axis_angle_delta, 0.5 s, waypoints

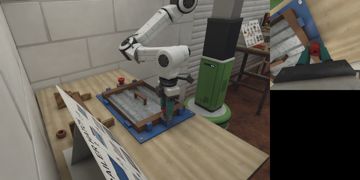R 673 273 77, -1 0 -100, 26 96 0, 35. Base. Camera 1095 696 493, -47 -74 -48, -83 55 -4

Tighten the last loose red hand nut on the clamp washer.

position: 0.2 -0.1 -0.1; rotation: -0.01 0.01 -1.00 0.5; gripper: 4.9
base: 0.0 0.0 0.0
